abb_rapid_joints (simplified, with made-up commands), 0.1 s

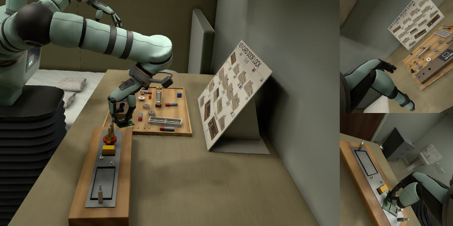R joints 118 82 -117 82 -123 145 -59, 455 -456 953, -1 1 -100, -96 -28 1, 2, tips 13 28 104, 15 49 105, 5 37 56. L joints 138 78 -82 139 126 -101 123, 383 131 1084, 0 0 -100, -100 0 0, 81, tips 13 10 103, 18 -89 104, 3 -90 105. Torso joints 168. Base. Camera 474 -1218 1327, 13 90 -41, 99 -12 5
T_ROB_R: MoveAbsJ [118.3,81.8,-116.9,81.8,-122.5,144.6,-59.2], v10, fine, tool0;
T_ROB_R: g_MoveTo 2.0;
T_ROB_R: Set_thumb [12.5,28.3,104.0];
T_ROB_R: Set_index [15.4,49.1,105.4];
T_ROB_R: Set_middle [5.3,36.8,55.7];
T_ROB_L: MoveAbsJ [137.8,78.0,-81.6,139.5,126.2,-101.2,123.2], v10, fine, tool0;
T_ROB_L: g_MoveTo 80.6;
T_ROB_L: Set_thumb [12.7,10.3,103.3];
T_ROB_L: Set_index [17.8,-89.0,104.3];
T_ROB_L: Set_middle [3.4,-89.5,105.3];
Set_torso [168.3];
Set_base [0.0,0.0,0.0];

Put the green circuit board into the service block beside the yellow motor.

T_ROB_R: MoveAbsJ [119.2,87.8,-120.9,76.2,-122.4,149.6,-58.5], v400, fine, tool0;
T_ROB_R: g_MoveTo 0.0;
T_ROB_R: Set_thumb [14.7,43.9,98.3];
T_ROB_R: Set_index [16.3,34.0,98.9];
T_ROB_R: Set_middle [5.3,36.8,55.6];
Set_base [0.1,0.1,0.0];
